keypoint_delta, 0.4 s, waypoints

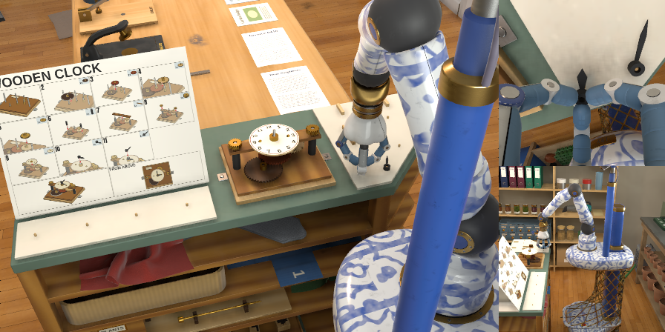R 207 848 966, 0 100 0, 77 0 -64, 9, tips 0 -13 132, 12 6 132, -10 6 132. Base. Camera 1788, -3 65 76, 100 5 0

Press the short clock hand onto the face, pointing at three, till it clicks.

R484461504504501479499501518t500506496i490495493m509494493 B500500500
